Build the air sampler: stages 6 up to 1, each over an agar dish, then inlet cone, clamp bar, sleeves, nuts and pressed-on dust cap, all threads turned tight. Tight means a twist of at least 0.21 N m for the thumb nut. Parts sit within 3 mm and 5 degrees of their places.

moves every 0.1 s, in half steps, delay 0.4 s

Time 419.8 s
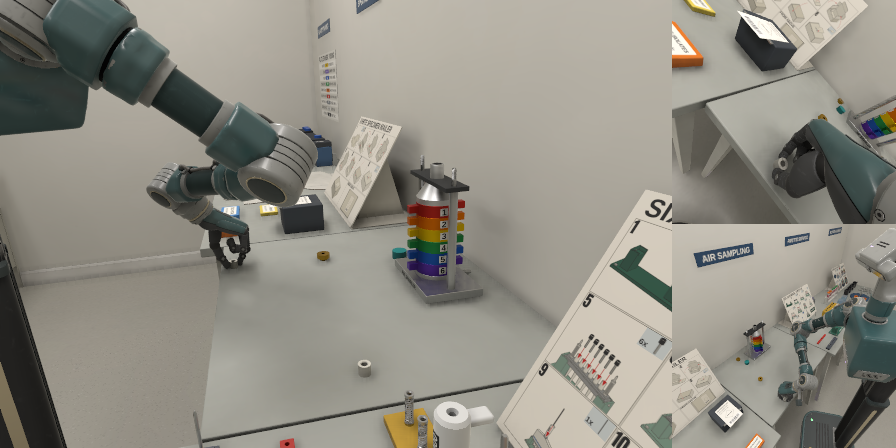C518 R435591476500600500585500553005t515532623i516560624m506544570r490541561l479540556e477527410

R570420493500506500500t500505499i501495499e545444467
R587428491500508500500i501496499e545440452
R597434489500510500500e542438446
R600440489500510500500t500504499e536438444
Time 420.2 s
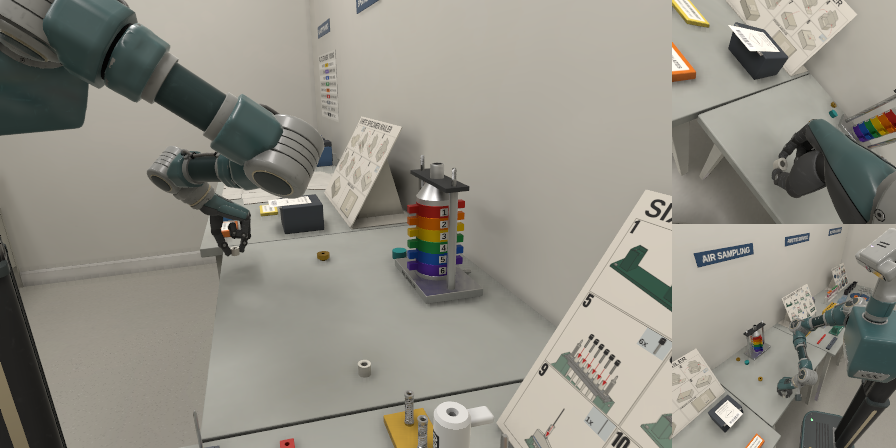C518 R439581476500600500586500552006t515531624i515561625m507544567r490541559l479541553e479523410

R600442489498510499500
R600440489498510499500
R600440489500510500500
R601440491500510500500
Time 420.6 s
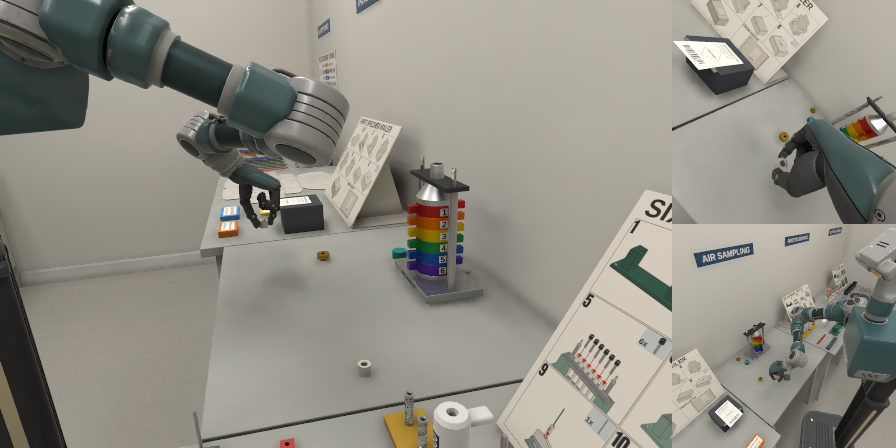C518 R458566474500600500589500546005t515532624i516561625m507544567r490541559l479541553e489511401

R601440491501510498500e511448454
R600440489501510498500e509450460
R600442489500510500500e506456463
R600442489500510500500
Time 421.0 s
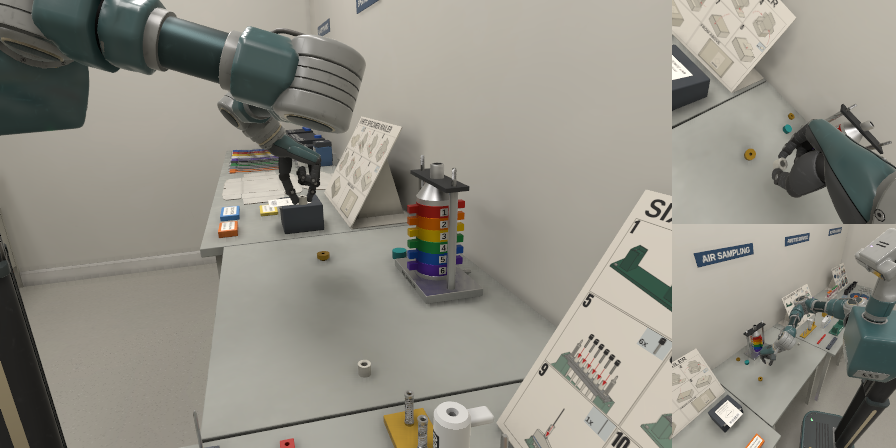C518 R481554472500600500592500540006t515531624i516561625m507544567r490541559l479541553e494499389

R601440488501510498500
R600440489501510498500
R597442489500510500500
R593446491500510500500
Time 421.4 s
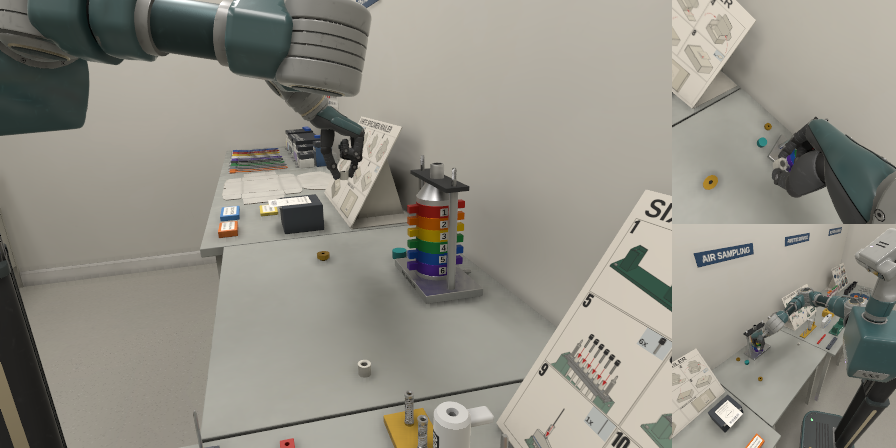C518 R503541470500600500595500533006t515531624i516561625m507544567r490541559l479541553e496489380

R584456492500510497500
R569472491500508497500
R544494496t501505499i500495499e502492507
R521510497500502500500t501504499i500496499
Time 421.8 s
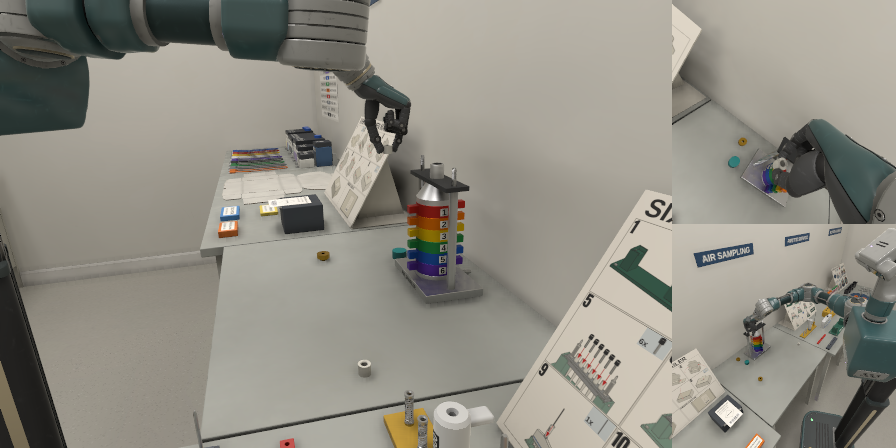C518 R523530468500600500596500526006t515531624i516561625m507544567r490541559l479541553e497483377

R507510498
hold
hold
hold
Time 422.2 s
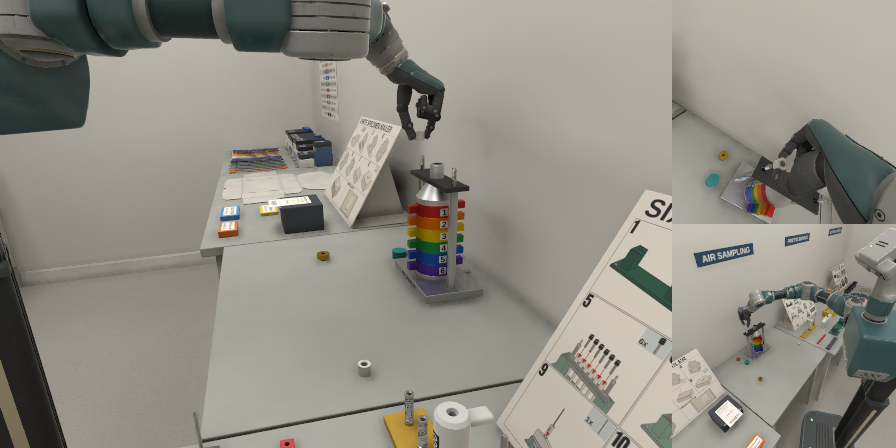C518 R539525466500600500598500521005t515532624i516561625m507544567r490541559l479541553e497480378

hold
R496498502
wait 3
R496500499
R497504500
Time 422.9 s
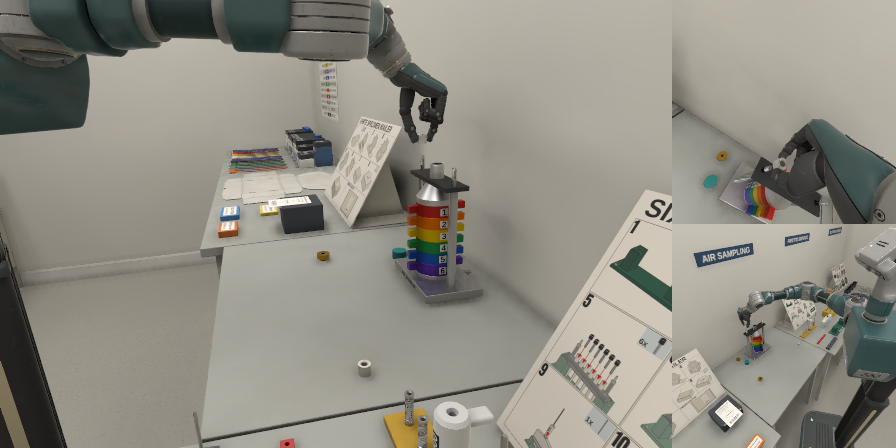C518 R540526466500600500598500521005t516531624i516561625m507544567r490541559l479541553e497480378

R497508500
R497510500
R497510500
R497508500
R497508500
R499508502
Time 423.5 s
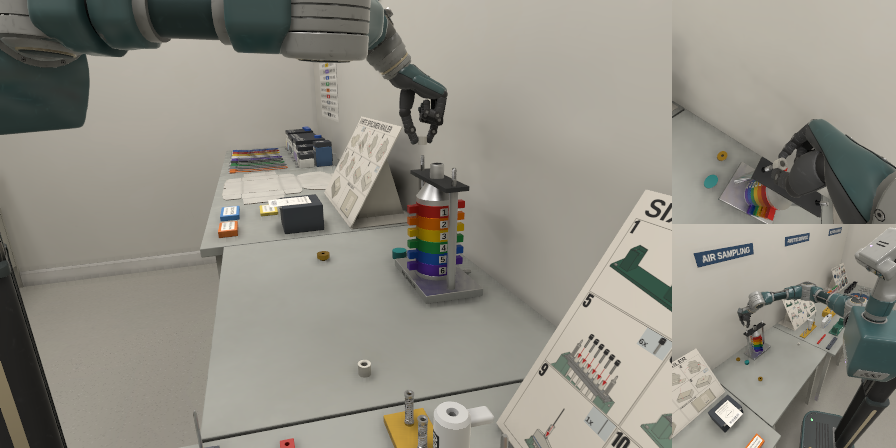C518 R540527466500600500598500521005t516531624i516561625m507544567r490541559l479541553e497480378

R499508502
R497510500t499504499l500500501
R497510500
R497510500
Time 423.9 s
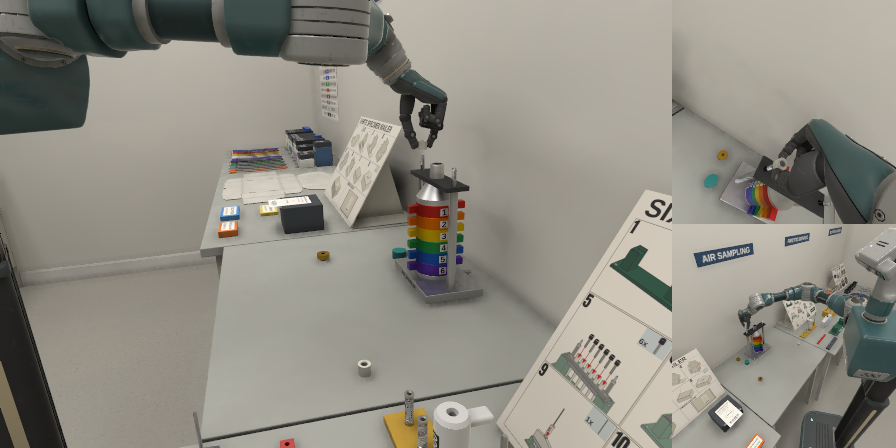C518 R540529466500600500598500521005t516531624i516561625m507544567r490541559l479541553e497481378

R497508500
R497508500
R497508500
R497510500
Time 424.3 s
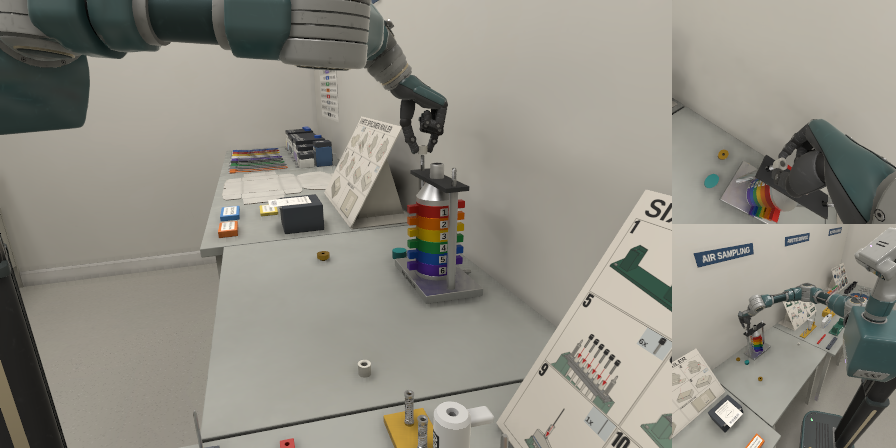C518 R540532466500600500598500521005t515532624i516561625m507544567r490541559l478541554e497482378

R497510500
R497510500
R497510500
R496508499
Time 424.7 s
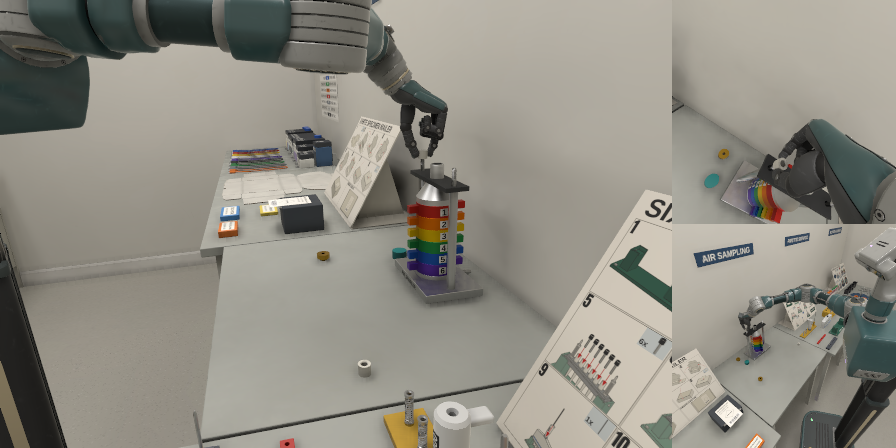C518 R540534466500600500598500521005t515532624i516561625m507544567r490541559l478541554e497483379

R497508500
R497508500
R497510500
R497510500
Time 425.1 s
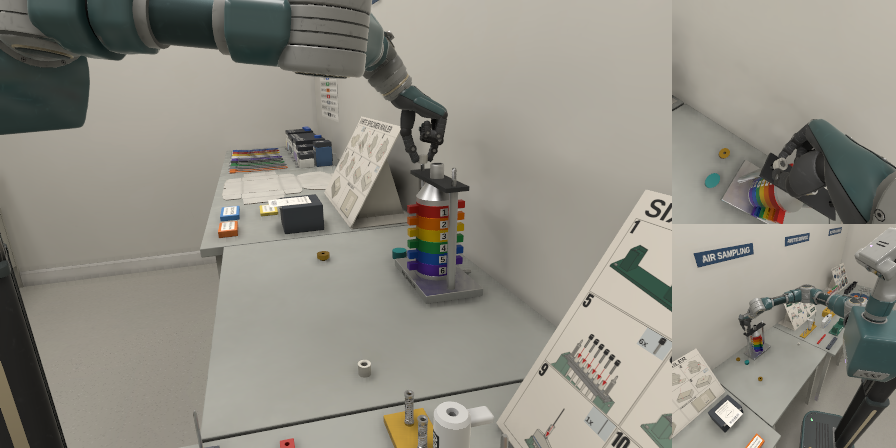C518 R540536466500600500598500521005t515532624i516561625m507544567r490541559l478541554e497484379

R497508500
R497508500
R497508500
R497498500t501505499i501495498
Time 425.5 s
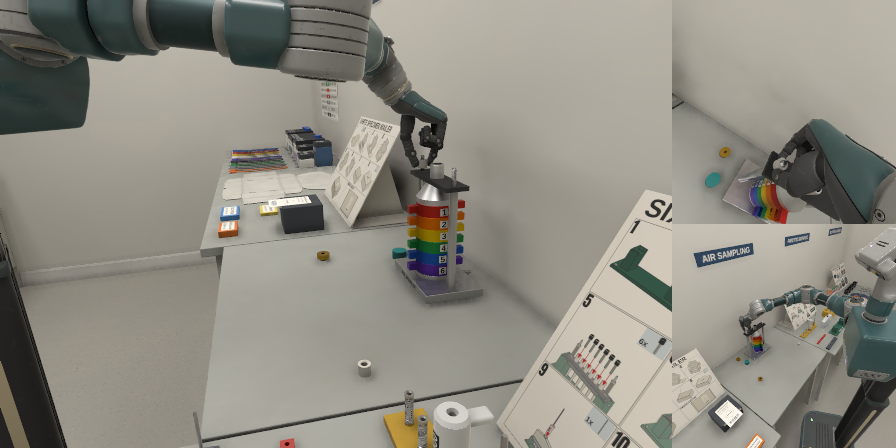C518 R540538466500600500598500521005t515532624i516561625m507544567r490541559l478541554e497485379

Rt501506499i501494498m500501499l500500499
Rr500501499
Rm500501498
hold
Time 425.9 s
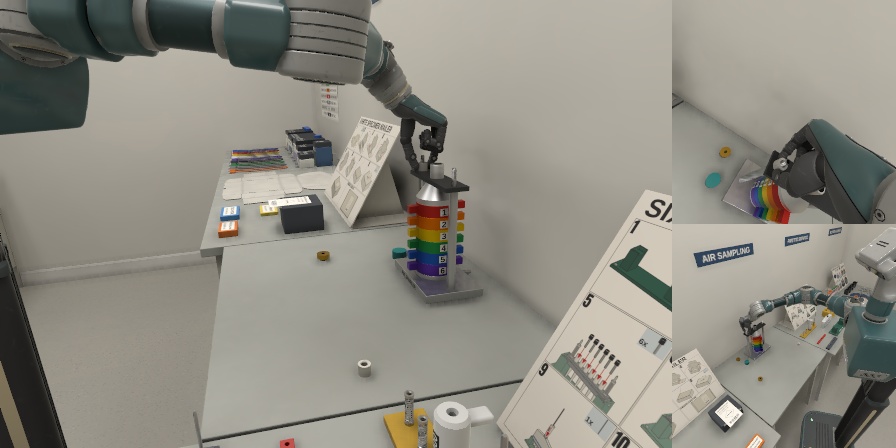C518 R540540466500600500598500521006t515531624i516560625m507544567r490541559l478541554e496486379

hold
Ri500496499r500500499l500500499
Rt500502500i500498500l500500499
Rt500499500i500501500r500500501l500500501
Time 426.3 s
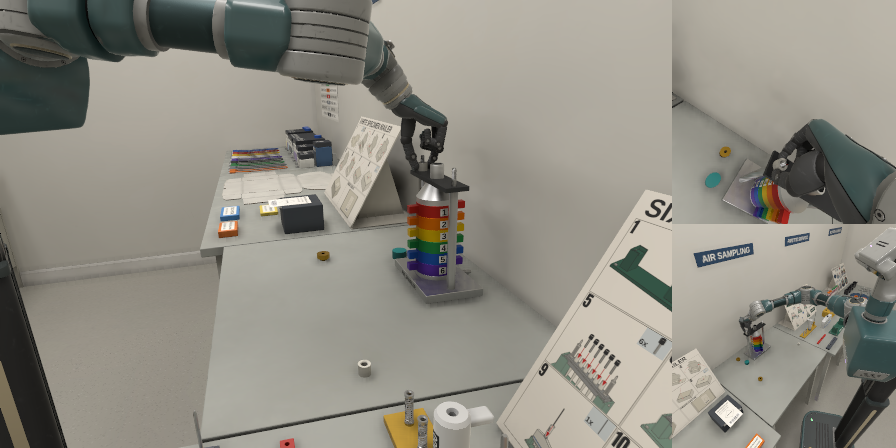C518 R540540466500600500598500521006t515531624i516560625m507545566r490542559l478541553e497486379

Rt500498500r500500501l500500501
Rt500498500i500502500
Rt500497500i500502500
Rt500495500i500505500m500500501
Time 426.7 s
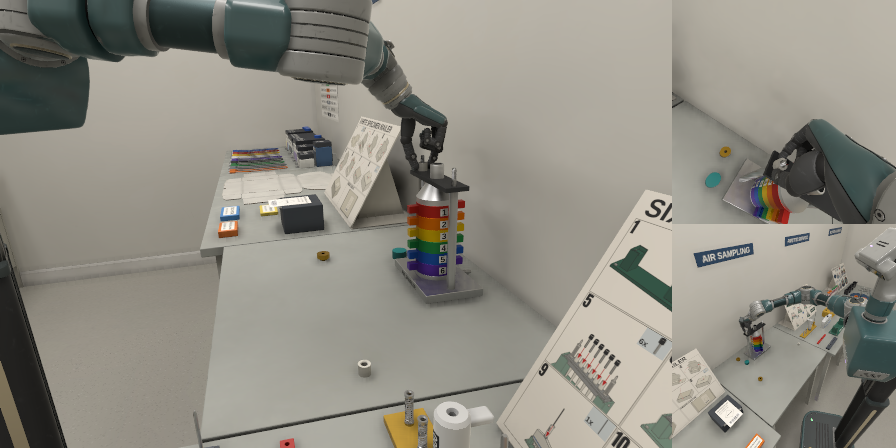C518 R540540466500600500598500521007t515531625i516561625m507545565r490542558l478541552e497486379

Rt500489500i499511500m500500502r500498503l500500502
Rm500497505r500499505l500500503
Rt500494500i499508500m500498505r500499505l501499505
Ri500503500m500500506r500500504l501498503
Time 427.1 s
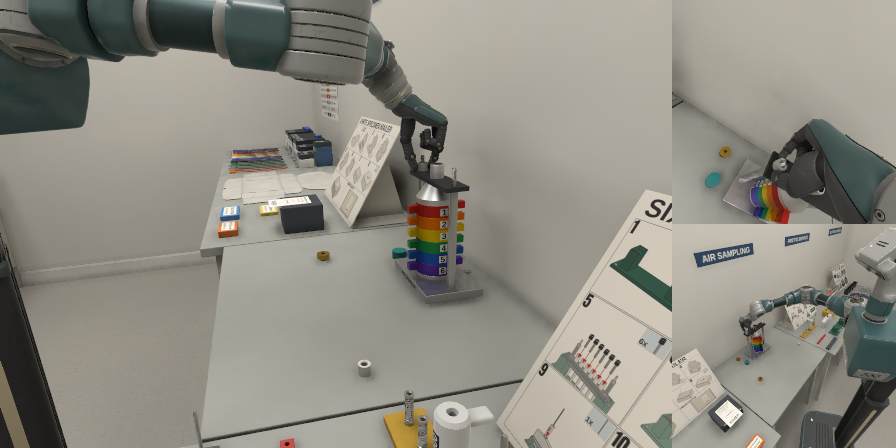C518 R540540466500600500598500521010t515528625i516563625m507545565r490542559l478541554e497486379

Rm500501505l501499503
hold
Rr500500501
R496496499t500501500
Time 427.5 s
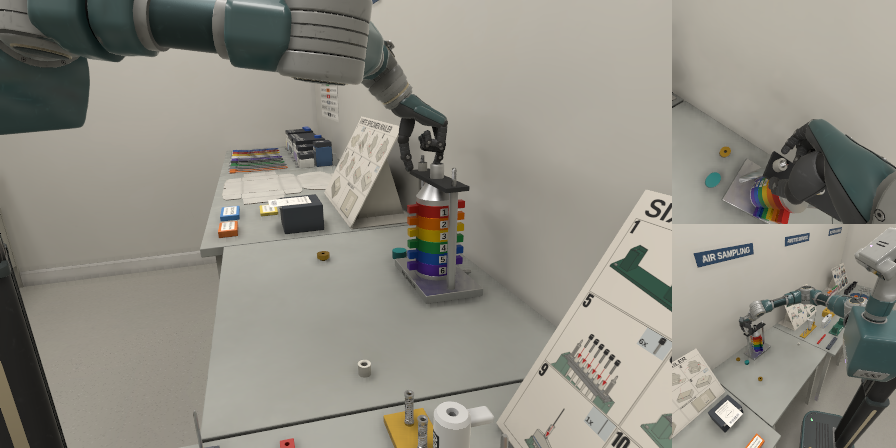C518 R540540466500600500598500521024t515519625i515573625m507542570r490541564l478540557e497486379

R496480499
R496460499500502500500
R488434487500508500500
R475422470500516500500
R455454442500530500500
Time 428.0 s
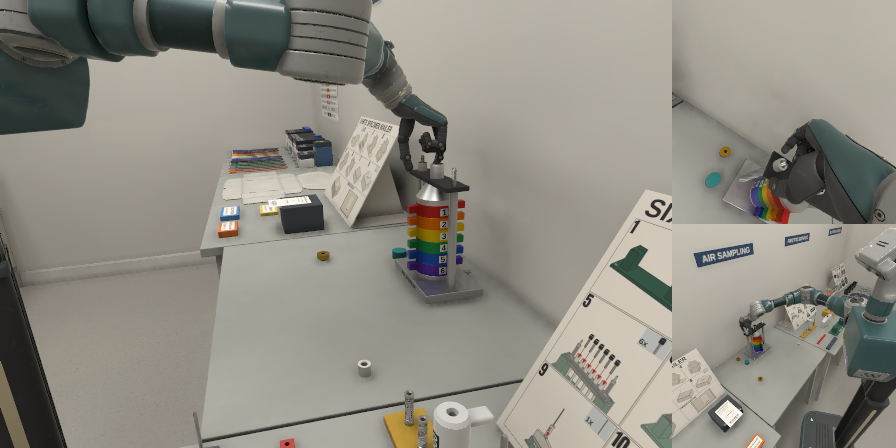C518 R540540466500600500598500521025t515519625i515574625m507543574r490541566l479539559e496486379

R439504415498544499500e488498450
R437540402498548499500e483506440
R440554402499544502500
R448564401499536502500
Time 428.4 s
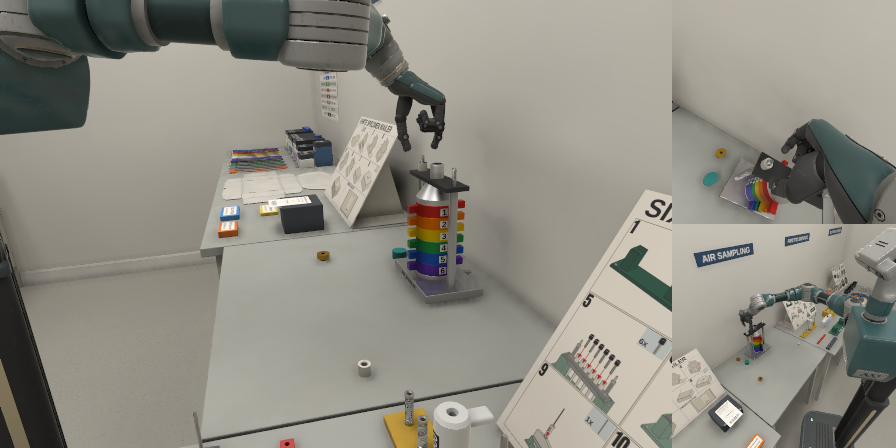C518 R538527463500600500599500515024t515519625i515574625m507543574r490541566l479539559e497482376

R457568401499528502500
R461572402499524502500
R464572402500522500500
R465572403498520499500
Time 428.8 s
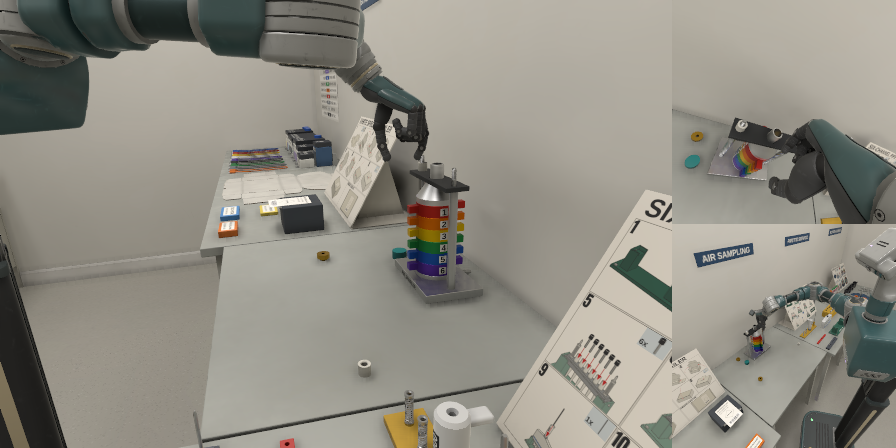C518 R526533443501600500599499483024t515519625i515574625m507543574r490541566l479539559e493483364

R467570402498518499500
R468570403499518502500
R468570403499520502500
R467570404500520500500
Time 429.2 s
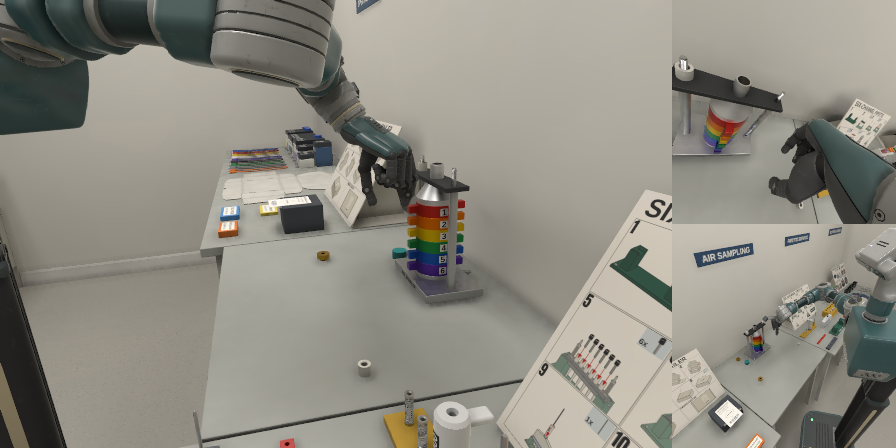C518 R518548422500600500593500464024t515519625i515574625m507543574r490541566l479539559e486485349

R466568406500518500500
R470560415498516499500
R475552428498514499500
R482538447500512500500
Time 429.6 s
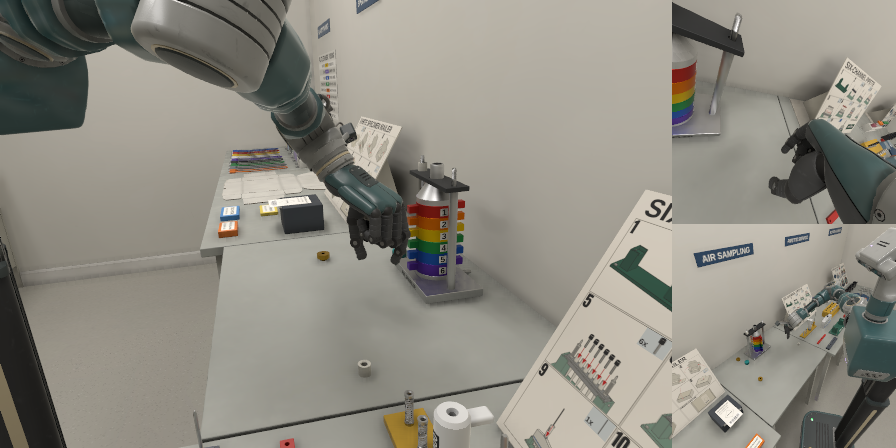C518 R511563401500600500587500451024t515519625i515574625m507543574r490541566l479539559e478483337

R488522468500508500500
R492510485
hold
hold
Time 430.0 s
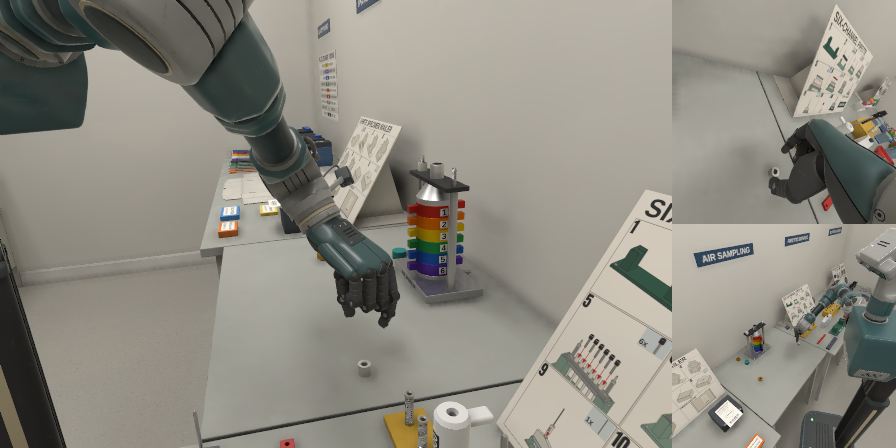C518 R505577382500600500581500441024t515519625i515574625m507543574r490541566l479539559e472481331

hold
hold
hold
R499498502
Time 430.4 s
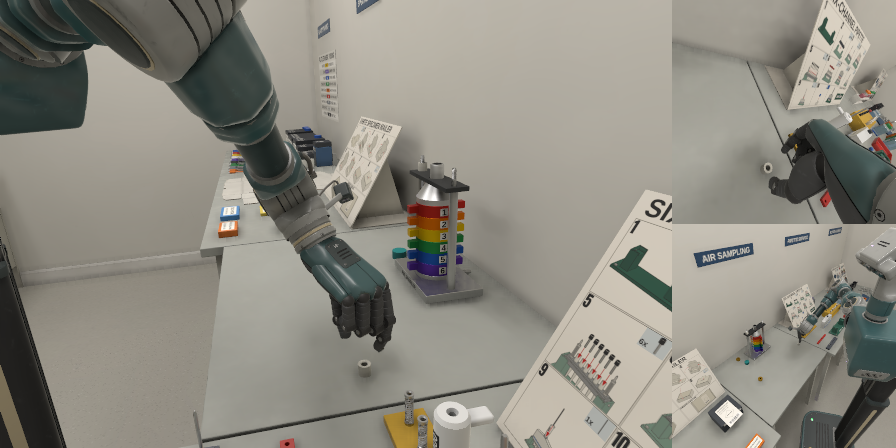C518 R504580378500600500579500438024t515519625i515574625m507543574r490541566l479539559e471480330

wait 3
R499512502t500505500i500496500
R499526502t500505499
R497536500t500502500i500499500
R497538500t500501500i500499500
R497534500t500505499i500495499m500500499r500500499l500500499
R497528500t500501500i500499500m499500500r500499500l500499500e511512515
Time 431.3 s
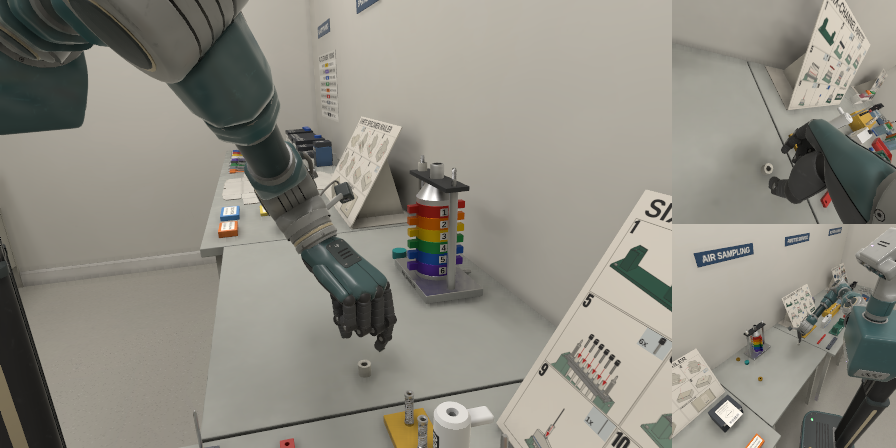C518 R504581378500600500579500438023t515520625i515573625m507543574r490541566l479539559e472481330

R497520500t501505499i501495499m500500499r500500499l500500499
R499512502t500499500i500500501m500500501r500500501l500500501
R497506500t500504499i500495499m500500499r500500499l500500499
Rt500497501i499502501m500500501r500500501l500500501
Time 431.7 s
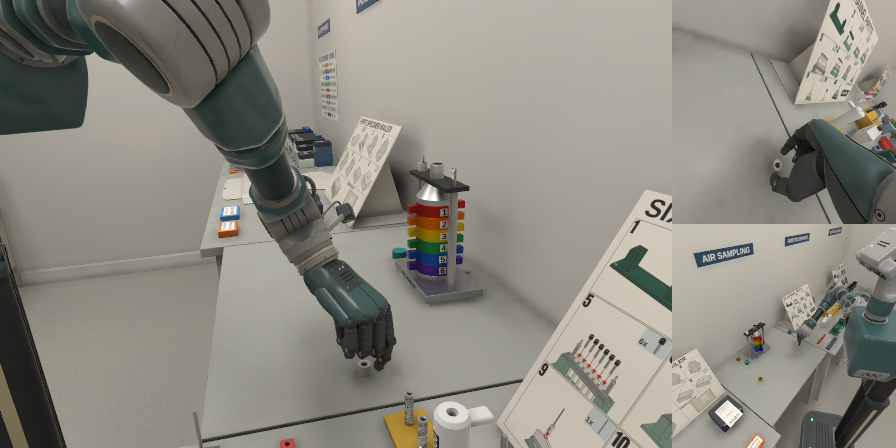C518 R504589378500600500579500438018t515524624i515570625m507543574r490541566l479539559e474486333

hold
Rt500496501i499504501
Rt500499501i500499500
R497500500t500506500i500496500
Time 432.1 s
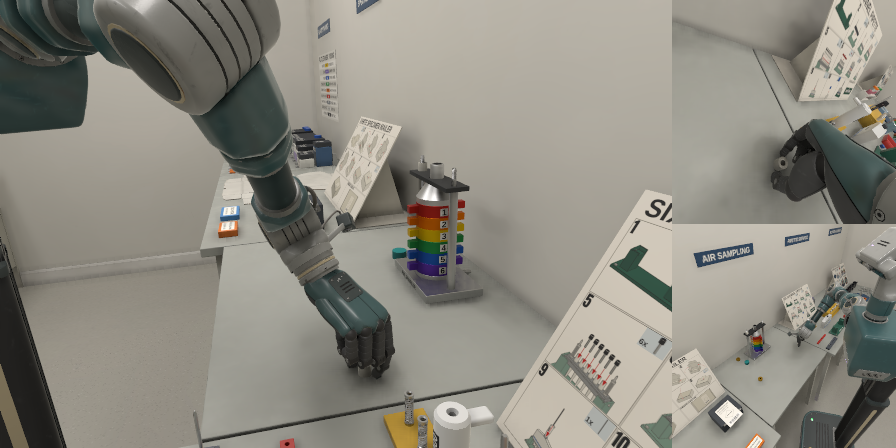C518 R504592378500600500579500438013t515527624i516567625m507543574r490540566l478539559e475487335

Rt500508500
Rt500504500i500495500
R498500499t500504500i500495500
Rt500504500i500495500
Rt500502499i500497499
R498500499t500507498i501494498m500500498r500500498l501500498
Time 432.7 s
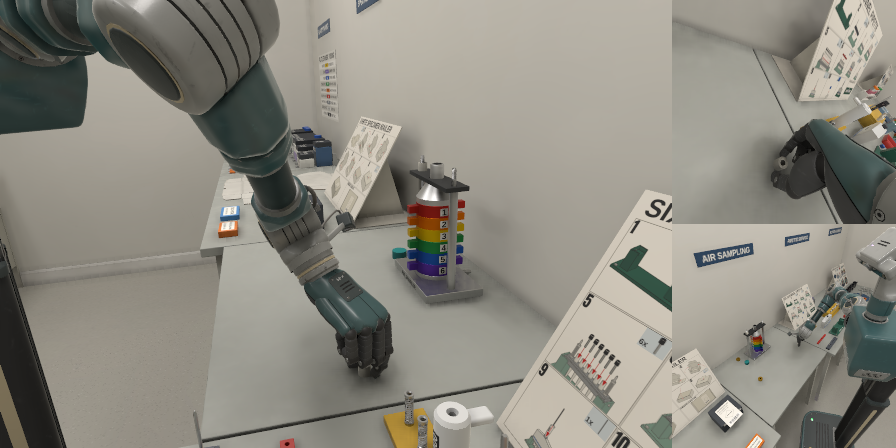C518 R504592378500600500579500438010t515529624i515565625m507543574r490540566l478539560e475487335

R498496499t501511496i502491496m500500497r500500497
R498482499t501512497i502491497l501500497
R499460502t501510498i501492498m500500497r500500497l501500497
R499428504500498500500t500505499i500495499m500500497r500500497
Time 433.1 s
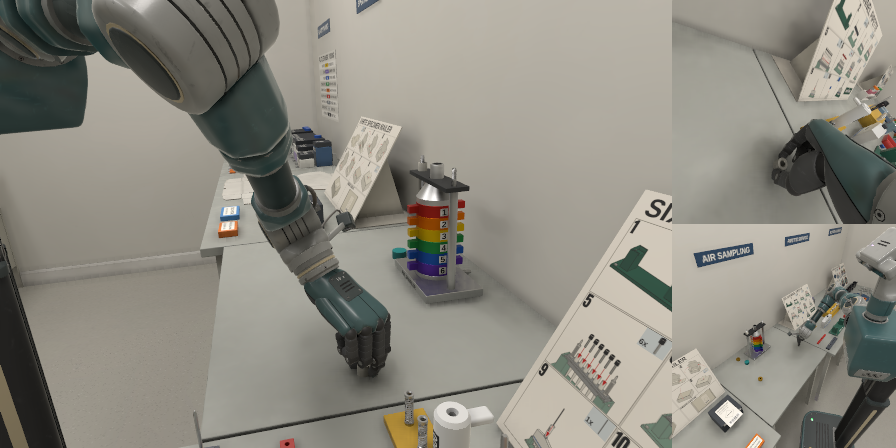C518 R504592378500600500579500438006t515531625i515561626m507543574r490540566l478539560e475486334

R502404510500496500500t500503499i500496499m500500497l500500498
R516396524500490500500t501504499i501495499m500500497r500500497l500501498
R531398540500482500500t501506498i501494498m500500497
R543410557500472500500t501508498i501493498m500500497l500501498
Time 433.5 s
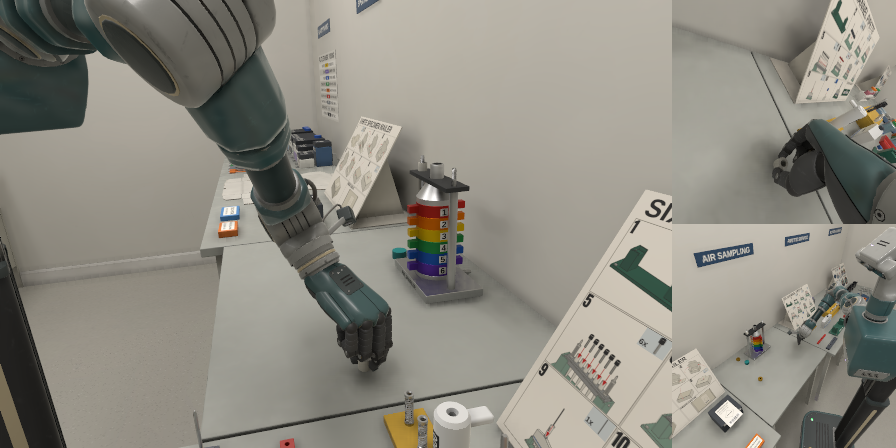C518 R504588378500600500579500438004t515533624i516561625m507543571r490540563l479539557e474484333

R553420567500468500500t500505499i500496499m500501498r499501499
R557428574500466500500
R559430576500464500500r499502500
R559430576500464500500m500500501r500501500l500500501
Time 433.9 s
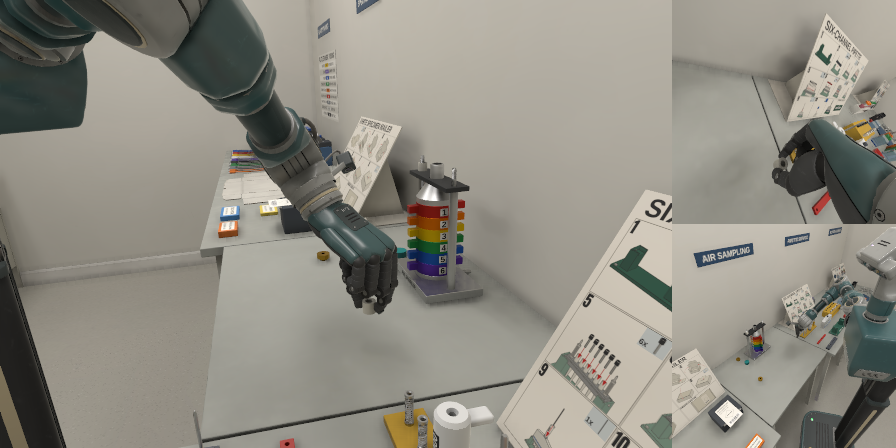C518 R508567383500600500583500444005t515532624i516561625m507544567r491540560l479540554e469476328

R559430576500464500500
R556430576500464500500
R556430576501464498500e532502536
R557430574501464498500e534494540
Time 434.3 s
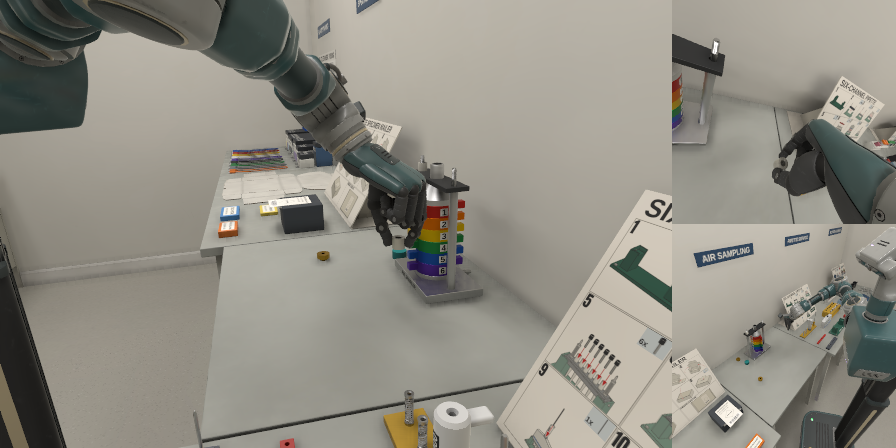C518 R520551398500600500594500467005t515533624i515562625m507545565r490541559l479540553e472477331

R556434570501466498500e532496542
R548448563500470500500
R539464553500474500500
R525486535501482498500
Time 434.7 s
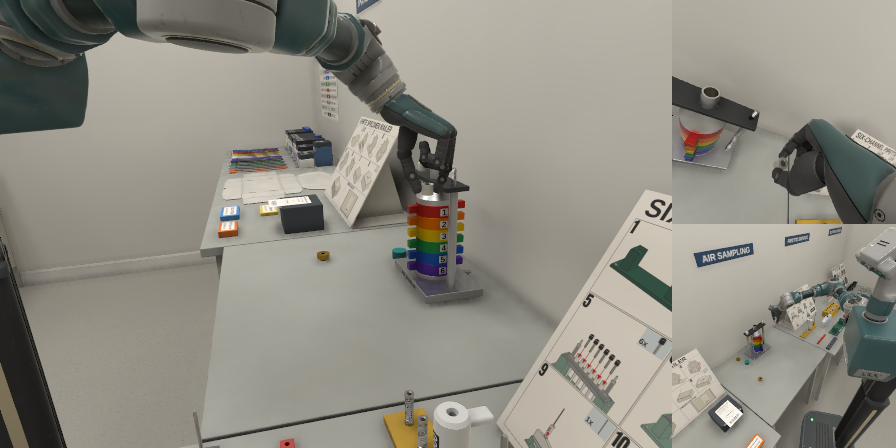C518 R533536415500600500600500493005t515533624i515562626m507544566r490542559l478540554e479478338

R514504518501490498500
R503508505
R499504502
hold
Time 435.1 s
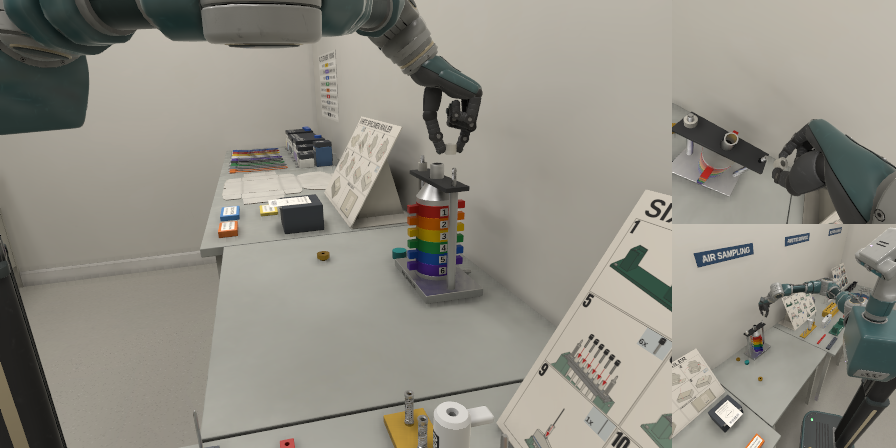C518 R545525428500600499599501516005t515533624i515562626m507544566r490542559l478540554e486478348

hold
hold
hold
hold
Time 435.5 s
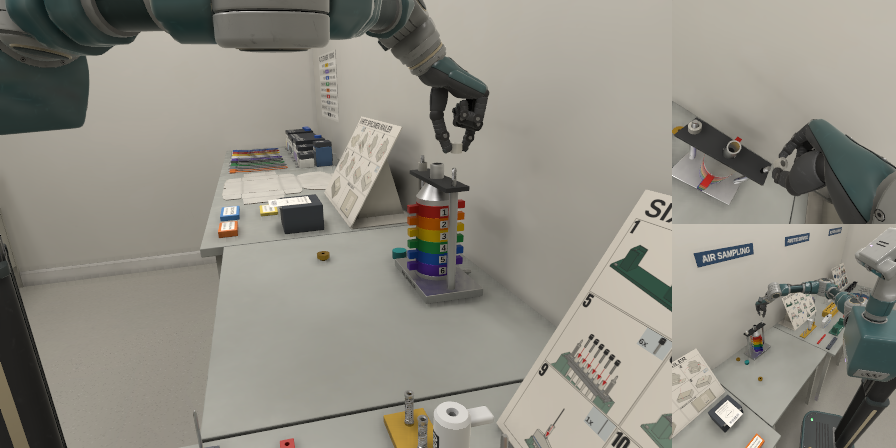C518 R547526431500600500598500521005t515533624i515562626m507544566r490542559l478540554e487479349

R494498500
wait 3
R497500500
R497506500
R497510500
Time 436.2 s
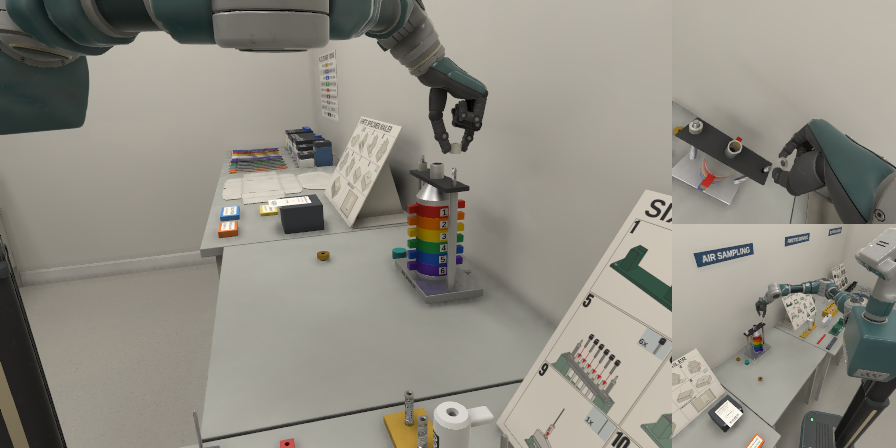C518 R547526431500600500598500520005t515533624i515562626m507544566r490542559l478540554e487479349

R496510502
R496508502
R496508502
R496510502
R496510502
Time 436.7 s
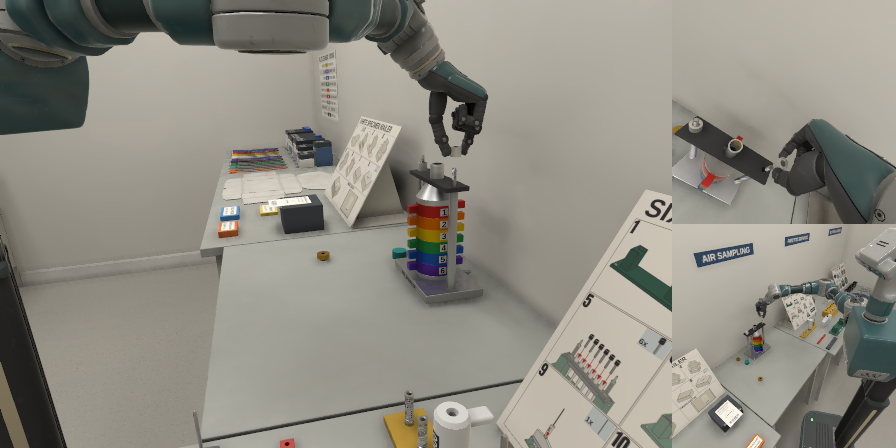C518 R547528431500600500598500520005t515533624i515562626m507544566r490542559l478540554e487479349

R497508500
R497508500
R497510500
R496510502
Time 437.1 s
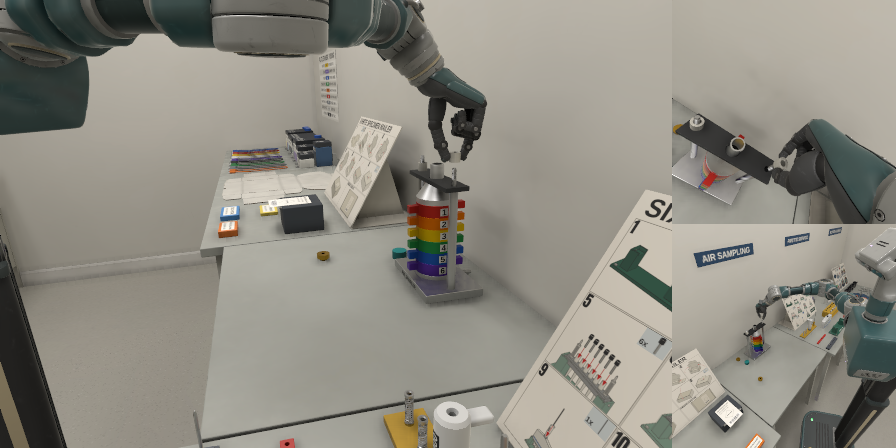C518 R546530431500600500598500520005t515533624i515562626m507544566r490542559l478540554e487480349

R496508502
R497508500
R497508500
R497510500
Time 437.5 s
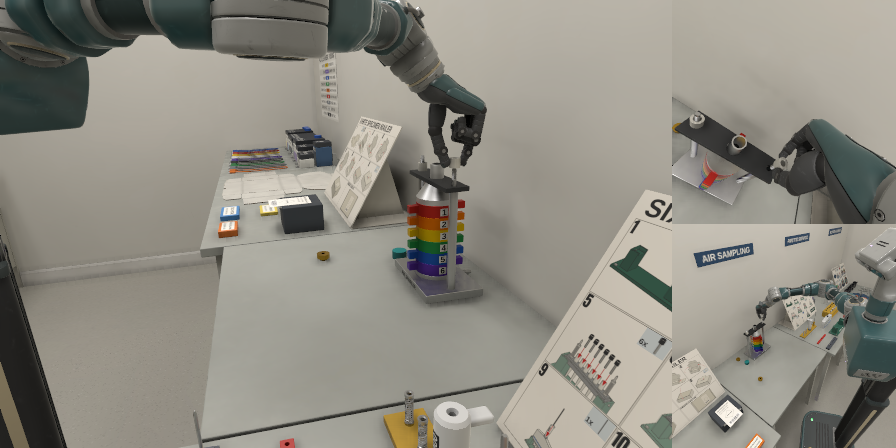C518 R546532431500600500598500520005t515533624i515562626m507544566r490542559l478540554e487480349

R497510500
R497508500
R496508502
R496508502
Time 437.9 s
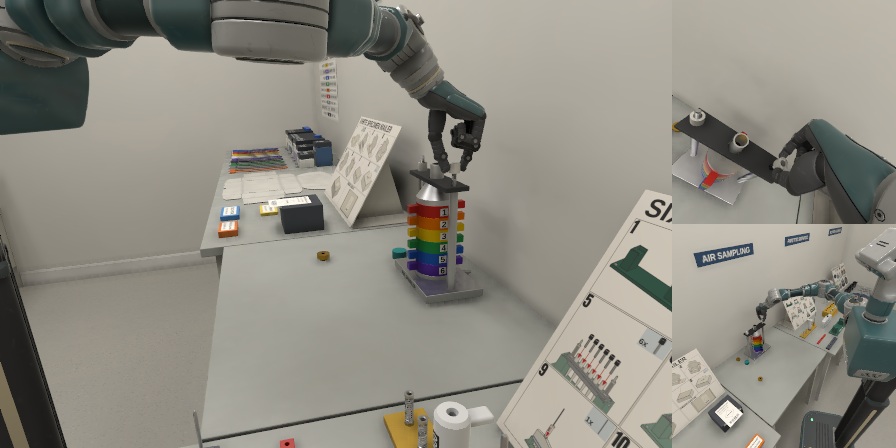C518 R546534431500600500598500521005t515533624i515562626m507544566r490542559l478540554e487481349

R497510500
R497508500
R497508500
R497508500
